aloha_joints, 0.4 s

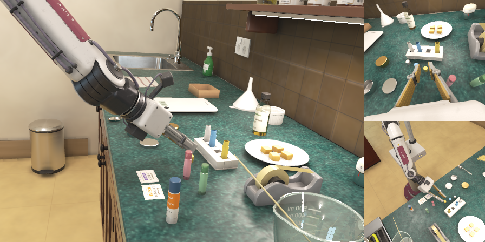R joints 15 34 104 -83 -30 -124, 713 -48 55, 74 31 -60, 39 -92 0, 26. Camera 484 -735 359, 28 90 -32, 96 -27 9
[0.267, 0.596, 1.811, -1.441, -0.519, -2.160, 0.18]

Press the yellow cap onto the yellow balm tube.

[0.261, 0.621, 1.799, -1.415, -0.516, -2.186, 0.18]
